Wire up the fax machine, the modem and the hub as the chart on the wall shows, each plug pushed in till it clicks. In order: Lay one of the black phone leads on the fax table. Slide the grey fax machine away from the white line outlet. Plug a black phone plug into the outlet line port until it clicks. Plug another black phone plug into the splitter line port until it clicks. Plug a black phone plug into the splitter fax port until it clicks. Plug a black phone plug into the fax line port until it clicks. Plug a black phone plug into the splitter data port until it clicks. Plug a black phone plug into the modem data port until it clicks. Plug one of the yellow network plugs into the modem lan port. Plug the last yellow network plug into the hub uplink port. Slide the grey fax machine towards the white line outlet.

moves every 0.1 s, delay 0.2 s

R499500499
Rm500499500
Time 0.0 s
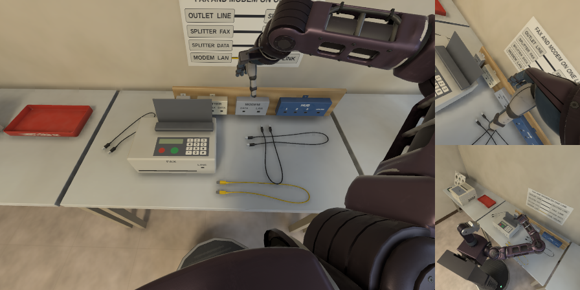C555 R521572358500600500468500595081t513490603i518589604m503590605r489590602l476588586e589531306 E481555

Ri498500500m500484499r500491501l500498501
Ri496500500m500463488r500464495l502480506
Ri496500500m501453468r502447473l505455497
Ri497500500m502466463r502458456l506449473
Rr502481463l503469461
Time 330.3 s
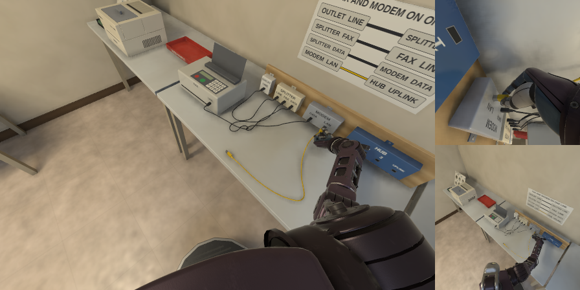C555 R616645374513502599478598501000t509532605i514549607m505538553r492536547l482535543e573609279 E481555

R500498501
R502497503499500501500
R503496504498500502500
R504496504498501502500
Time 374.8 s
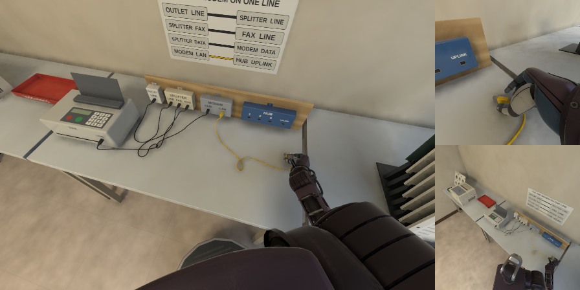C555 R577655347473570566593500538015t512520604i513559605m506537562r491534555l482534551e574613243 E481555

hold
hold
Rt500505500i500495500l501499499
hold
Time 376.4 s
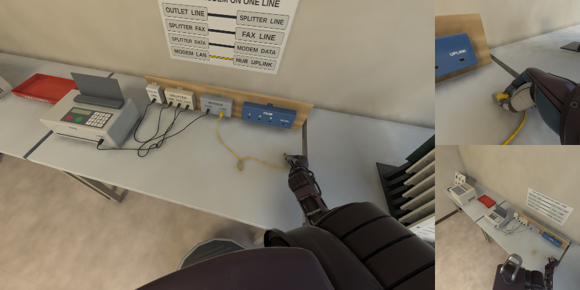C555 R577657347472570566592500539000t513529604i513546605m506537560r491534553l482533549e574614243 E481555

Rt501507498i501493497m500500497r500500498l500500498
Rr500500498l500500498
R499496500500501501500m500500498r500500498
R499490501500501503500e508496501
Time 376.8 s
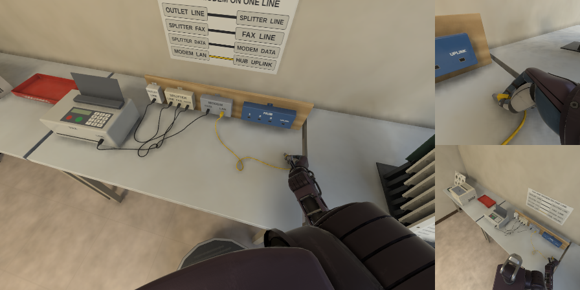C555 R577657347472570566592500539001t513529604i513547605m506537557r492534551l483533546e574613243 E481555

R499482502500503506500m500501498r500501499l500501499e512493501
R499477503500504509500
R498476504499506513500
R496478505499507517500
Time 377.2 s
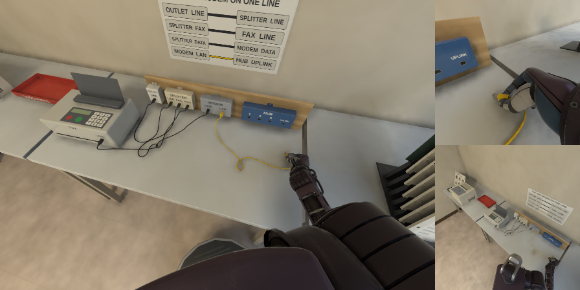C555 R577654348471569567593503537001t513529604i514547605m506537554r492534549l482533545e576612243 E481555

R495483506499508519500t501508497i501492497r500501499l500501499
R496487507499508520500
R496491507499508520500t501507498i501493498
R497493507499508520500e503499509
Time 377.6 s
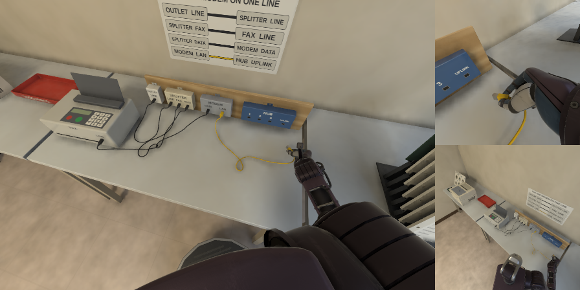C555 R576645349464563569593522529001t513529604i514547605m506538553r492535548l482534544e579611245 E481555

R497495507499508520500e502500508
R497496507499508520500e501500508
R496497506499508519500
R496498506499508519500
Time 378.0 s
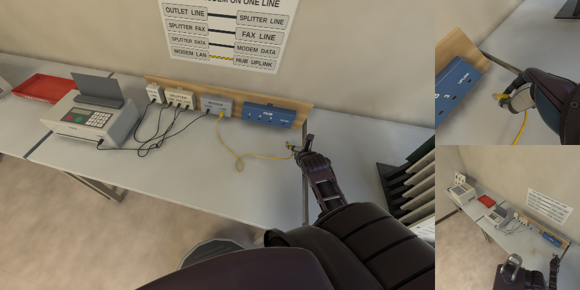C555 R574642352456553573587546519001t513529604i513547605m506538553r492535548l482535544e579611248 E481555

R497499506499508520500
R497500507499508520500
R497500507499508519500
R496500508499508519500
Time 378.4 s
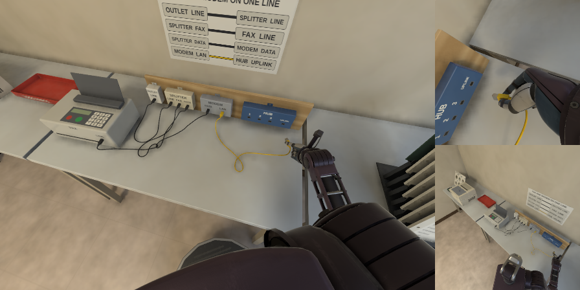C555 R573641355452542577573567510001t513529604i513547605m506538553r492535548l482535544e577612251 E481555

R496500508499508520500
R497501509499508520500
R497501509499508520500e496502510
R497502511499508519500
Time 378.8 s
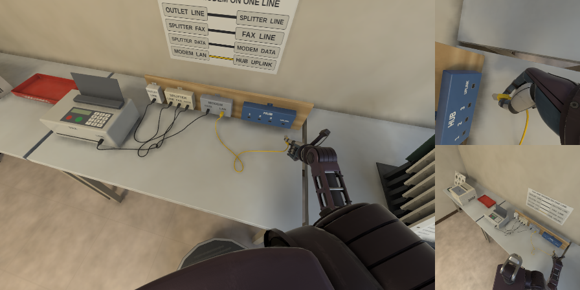C555 R572641358451530582554584502001t513529604i513547605m506538553r492535548l482535544e575614254 E481555

R497503512499508519500
R497504515499508520500
R498505516499508518500
R499506518499507516500
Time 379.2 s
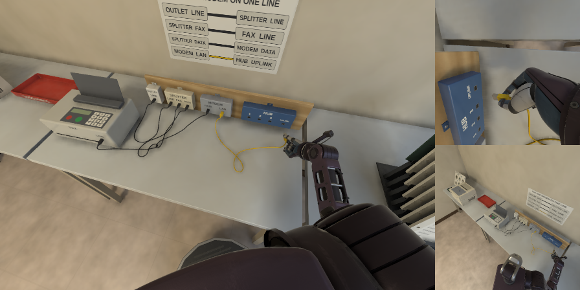C555 R571641362453518587531595496001t513529604i513547605m506538553r492535548l482535543e572615258 E481555

R500506517499505512500
R501505516499504510500
R502504513499503507500
R501503510500502504500
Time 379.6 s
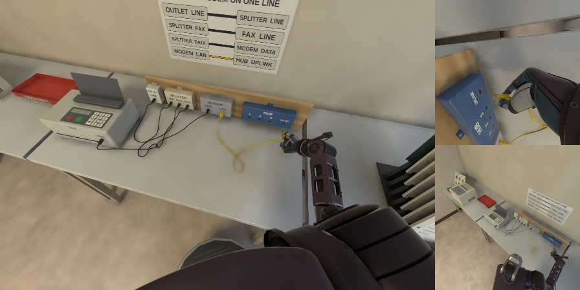C555 R571643368458510590511599494001t513529604i513547605m506538553r492535548l482535543e569615265 E481555

R501502506500501502500
R500501503
hold
hold
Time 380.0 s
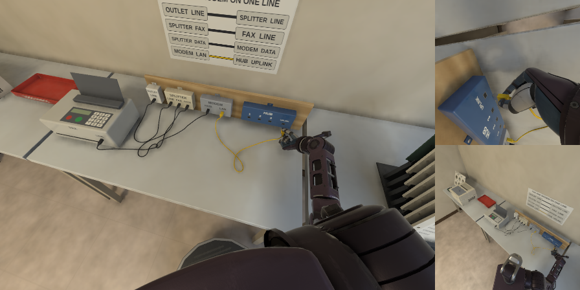C555 R572645373460507591502600493001t513529604i513547605m506538553r492535548l482535543e568615270 E481555

Rt502508498
hold
R499500500
hold
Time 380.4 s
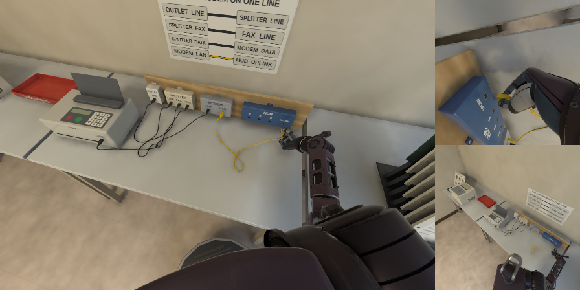C555 R572645373460507592501600493001t513529604i513547605m506538553r492535548l482535543e568614270 E481555

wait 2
R500499503
R500499507
R500499510
R500500510
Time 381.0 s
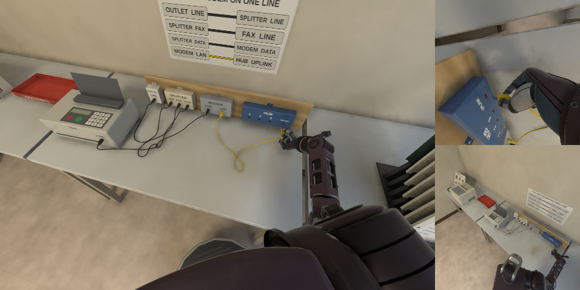C555 R572645373460507592501600493001t513529604i513547605m506538553r492535548l482535543e568614270 E481555

R501500508
R501500506
R501500504
R500499504
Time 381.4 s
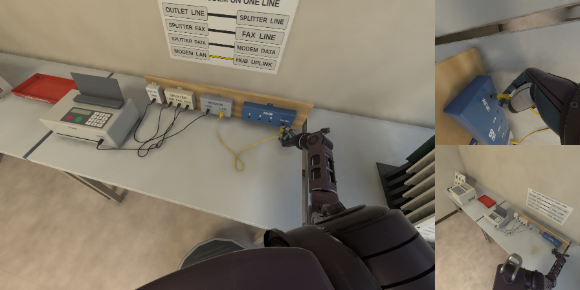C555 R573645377460507591501600493001t513529604i513547605m506538553r492535548l482535543e568613274 E481555

R500499504i501491497
R500499504t503510497i502489496r500501499
R500500502t501507498i501492497
Rt500508498i502491497
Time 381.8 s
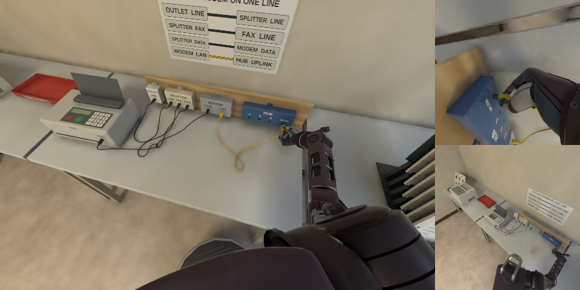C555 R573645379460507592501600493001t513529604i513547605m506538553r492535548l482535543e568613276 E481555

Rt500510497i502489496
Rt501512496i502487495
Rt502514495i502485494m500500499l500500499
Rt502516494i503484493
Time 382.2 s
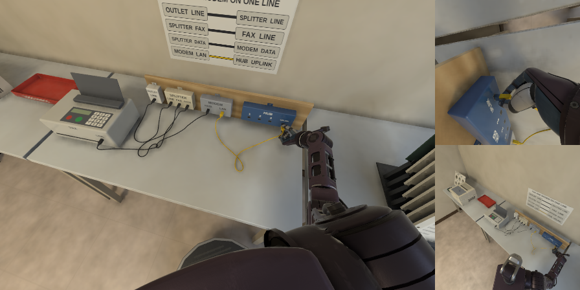C555 R573645379460507592501600493001t512529604i514547605m506538553r492536547l482535543e568613277 E481555

Rt502513496i502487495
Rt502512496i502489495
Rt502508498i501493497
Rt502509498i501491497
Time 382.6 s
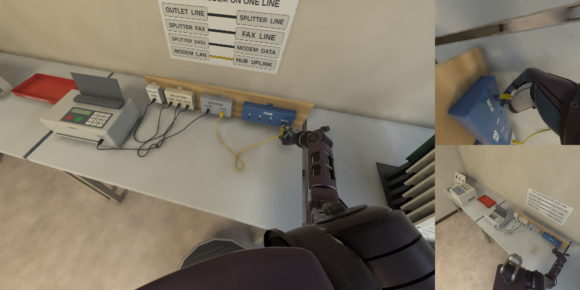C555 R573645379460507592501600493000t511530604i514545605m506538553r492536547l481535543e568613277 E481555

Ri501491497
Rt502509497m500500501l500500501
Rt503510497i502490497
hold
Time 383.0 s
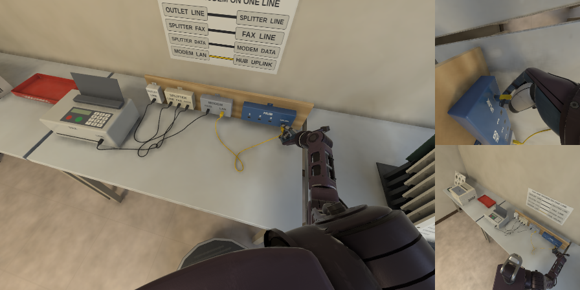C555 R573645379460507592501600493001t511529605i513546606m506538553r492536547l481535542e568613276 E481555

R499499501l501500500
R500499502t502510497i501489496
Rt502512496i501487495
Rt503514495i503486494m500500499
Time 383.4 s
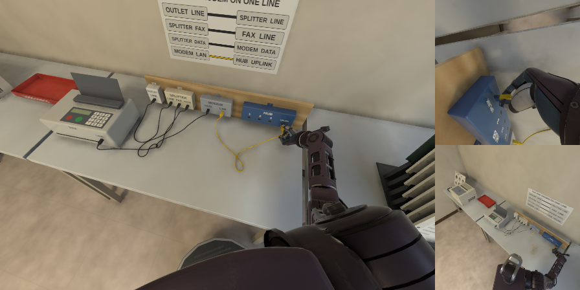C555 R573645379460507592501600493001t511529604i514546606m506538553r492536547l481535543e568613277 E481555

R499499502t503516495i503484494
Rt504517494i503483492
Rt504518493i500481491
Rt505519493
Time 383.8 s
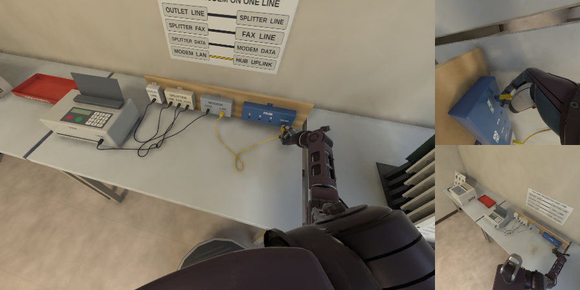C555 R574645379460507591501600493000t510530604i517546606m506538553r492536547l482535543e568612277 E481555

Rt505519493
R498499500t505518493i502482492
R497499496t505517494i502484493
R496499492t505516495
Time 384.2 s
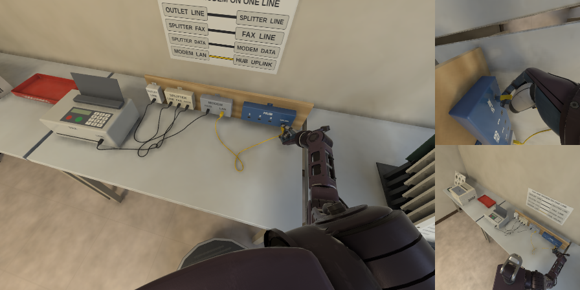C555 R574645379460507592501600493000t509529604i515545606m506538553r492536547l482535543e568612277 E481555

R496500488t504513496i500487495
R496500487t504508498i499492497
R497500490t504507498i500493497m500500501r500499501
Rm500499502l500500501
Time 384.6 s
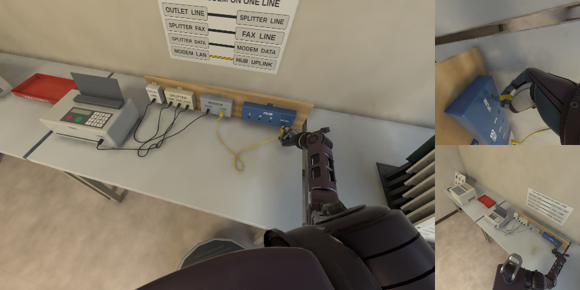C555 R573645377460507592502600493000t509529604i515545606m506538553r492536547l482535543e568613274 E481555

R498499498r500499502
Ri501493498m500499502l500499502
R499500499
hold
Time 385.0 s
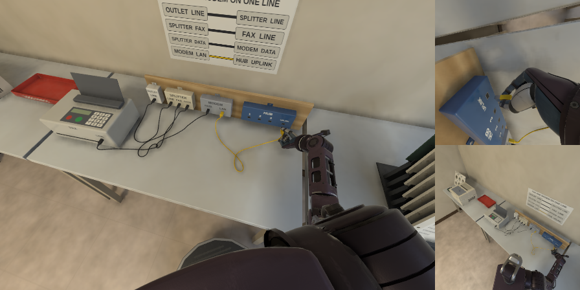C555 R572645374460507592502600493001t510528604i514546606m506537554r492535548l482535544e568614272 E481555

hold
hold
hold
hold
hold
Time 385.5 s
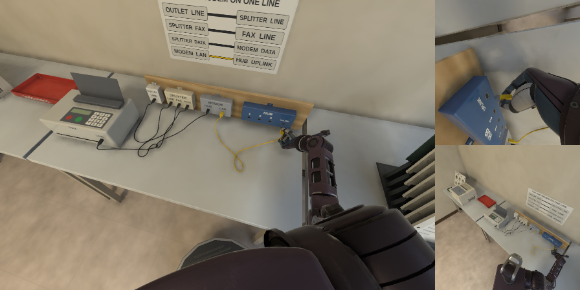C555 R572645374460507592501600493000t511529604i514547606m506537555r492535549l482534545e568614271 E481555

hold
R499499499
R498498495500500498500
R497496490500500495500
R497491484500499491500
R497486481500498487500
R498482481500497483500
R499482482500496481500e511498482
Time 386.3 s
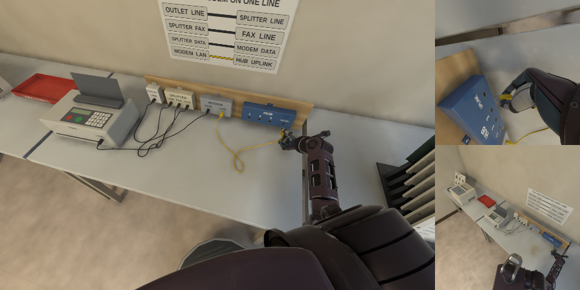C555 R571644371461510591507599493000t511529604i514547606m506537555r492535549l482534545e568615268 E481555

R500483485500496479500t503509498i501490497e511497485
R501486487500496479500t502508498i500492497l500501499
R500489489499496479500t502507498
R500492489499496479500l501500500
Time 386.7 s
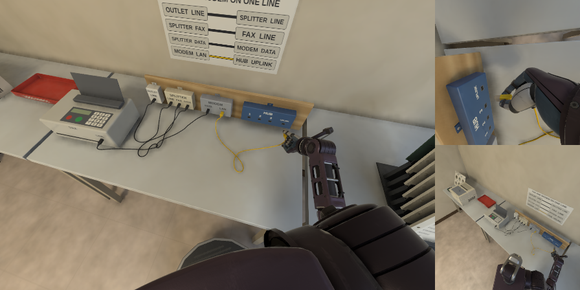C555 R571639365460518590527596493000t511529604i514547606m506537555r492535549l482534545e571615260 E481555

R501494491500497479500
R501496491500497479500r500500501
R501498492500497479500
R500499492499496478500e504498493
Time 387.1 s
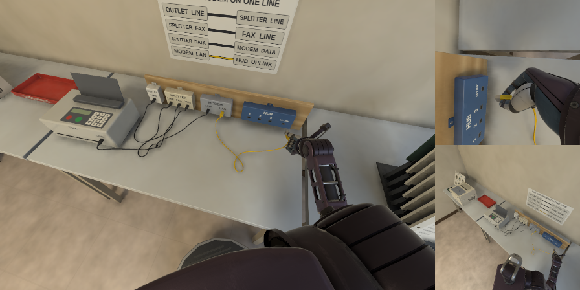C555 R572635360463531587556583494000t510528604i513546606m506537555r492535549l482534545e573614257 E481555

R501502492499496478500e504498493
R501503492500496479500t503508498e502499493
R501506492500496479500m500500501e499501492
R500508493500497479500e497501492
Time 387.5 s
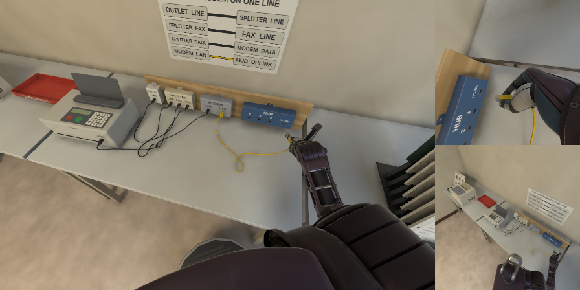C555 R573635357469542585577564497001t510528604i513546606m506537555r492535550l482534545e574614254 E481555

R500511493500497479500
R501514493499497479500t502509498i501491497
R501519492499496479500t502510498i502490497m500500499r499500499
R501522492499496479500t502512497i502489496m500501498r499501498l500501499
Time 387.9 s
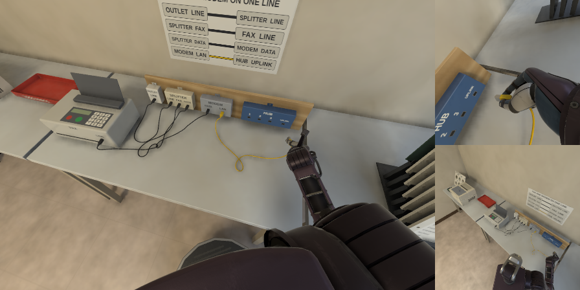C555 R574638354478549584591541501001t511528605i513546606m506537556r492535550l482534545e573615251 E481555

R501525492500497481500t502513496i502487495m500500498
R501526494500498484500t503514496i502486495m500500498r500501498l500501499e490505495
R500524496500498488500t503514495m500501498l500500499
R499520497500498491500
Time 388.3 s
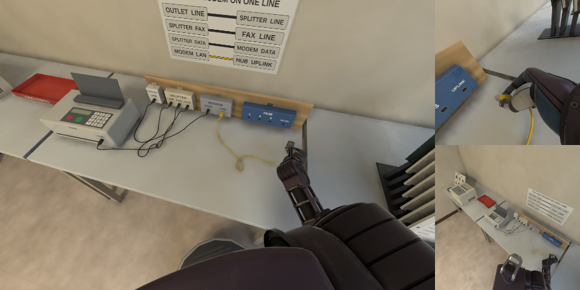C555 R575646351487555583599515505000t511529605i513546606m506537555r491536548l482535544e569616248 E481555

R499514498500499494500t503512496i502488495
R499509499t503509498i502490497
R499505500500500498500t502508498i501492497m500499501r500500501l500500501
Rm500499502r500499502
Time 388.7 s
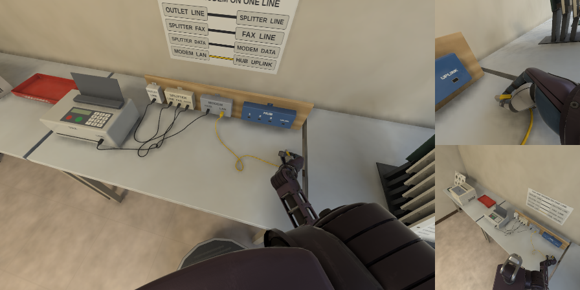C555 R575654350493556582600503507000t511529605i513546606m506538553r491536547l482535543e566618247 E481555

Rl501499501
Ri501491497m500500502l501499501
Rt502510497i502490497
Rt502511497i502488496m500500499r500500499
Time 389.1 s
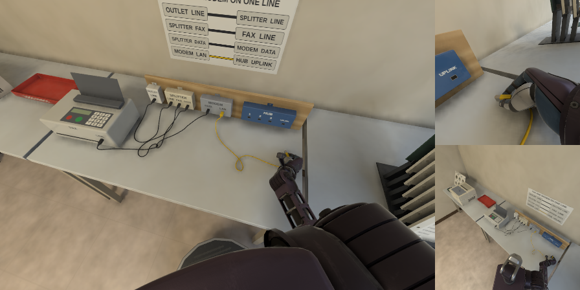C555 R575656350494556582600500507001t511529605i513547606m506537554r492535549l482535544e565618248 E481555

Rr500501499l500501499
hold
Rr500501499
hold
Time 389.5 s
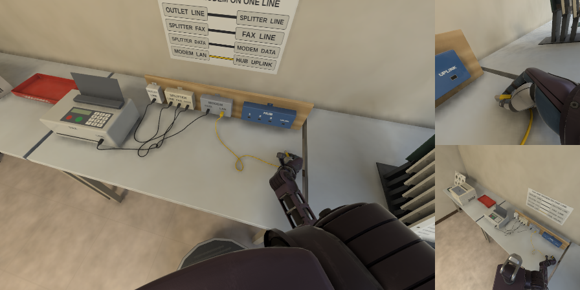C555 R575656350494556582600500507001t511529605i513546606m506537554r492535549l482534544e565618248 E481555

hold
Rt503510497i502491497
Rt502503499i500499499m500500503r500498502l500500501
Rt502495499i499509499m500500505r500498505l500498505
Rt501492500i499511499m500500505r500499504l500499504
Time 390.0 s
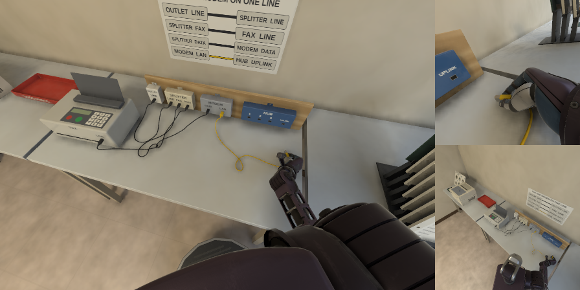C555 R575656350494556582600500507001t511529605i514546606m506537554r492536548l482535544e565618248 E481555

Rt501491500i499511499r500500502l500499503
Rt500495500i499506500m499500502r500500502l500500503
Ri500502500m499500502
Rr500500502l500500504
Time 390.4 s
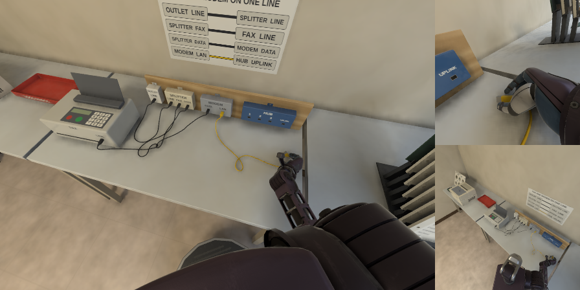C555 R575655350494557582600500507014t513521605i513558605m506537560r492534552l482533547e565618248 E481555

R500498500r500500502l500500504
R500494500m500500501
R500489496499500500500
R500483491497500500500l500500499
R500483484495499499500e514493488
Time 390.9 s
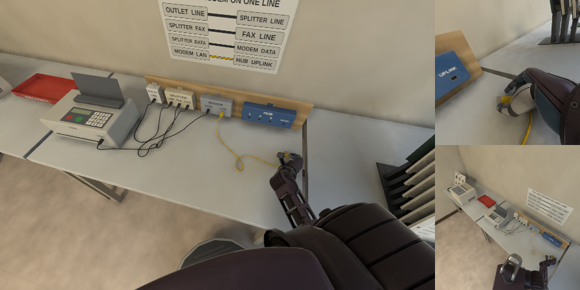C555 R576655350494557582600500507015t513520604i513559605m505537561r492534555l482533552e566618247 E481555

R501488481493499499500e515492487
R501495481493499499500l500500499e512493488
R501499486495500500500l500500499e507495491
R500501490497500500500l500500499
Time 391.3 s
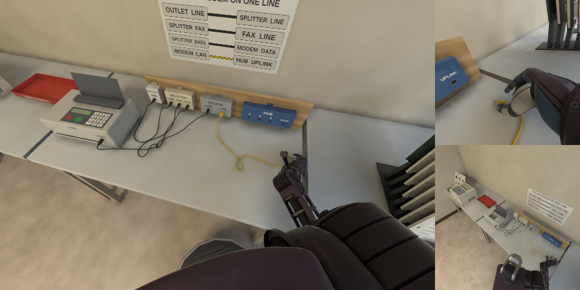C555 R576649345494561579600500508015t513520604i513559605m505537562r492534556l482533551e570616243 E481555

R499500495498500500500
R499500498
hold
hold
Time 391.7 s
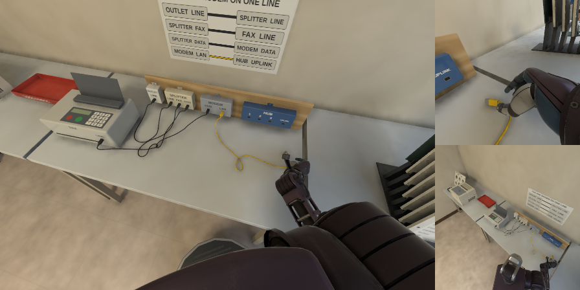C555 R576650341494565576600500508015t513520604i513559605m505537562r492534556l482533550e572614240 E481555

hold
R499501504
R498503509500499499500
R497507514500498499500
R496510517500497499500
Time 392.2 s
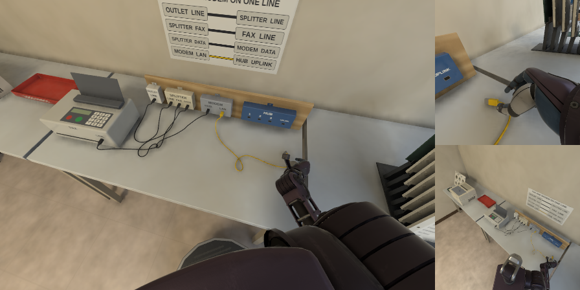C555 R576650341494566575600500508015t513520604i513559605m505537562r492534556l482533550e572614241 E481555

R497511514500497500500
R498511510
R499510504
R498508503
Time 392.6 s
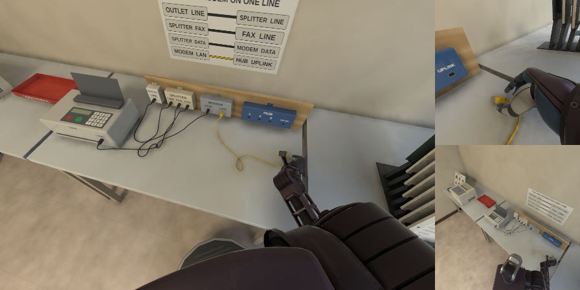C555 R575652346492566575599500511015t513520604i513559605m505537562r492534556l482533550e570616246 E481555

R499506501
R499504500
hold
hold
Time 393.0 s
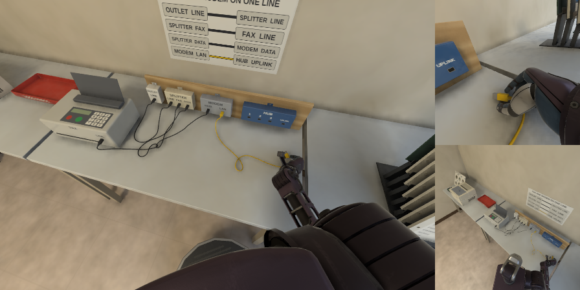C555 R575656348491566575599500512015t513520604i513559605m505537562r492534556l482533550e569616247 E481555

hold
R498500500498499499500
R497500500496499499500e505498504
R496500500496500500500
R496500500496500500500
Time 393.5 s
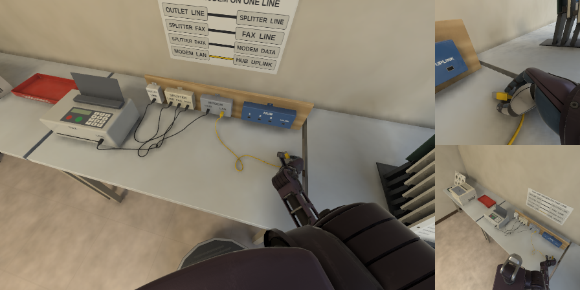C555 R575657347491566574599500512015t513520604i513559605m505537562r492534556l482533550e569616247 E481555

hold
hold
hold
Rt499504500i500496500
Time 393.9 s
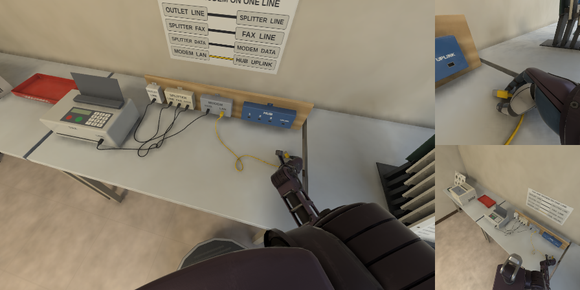C555 R574657347491570571599500513015t513521604i513559605m505537562r492534556l482533550e570616249 E481555

hold
Rt499504500i499496500
Rt499504500i500496500
Rt499504500i500495500
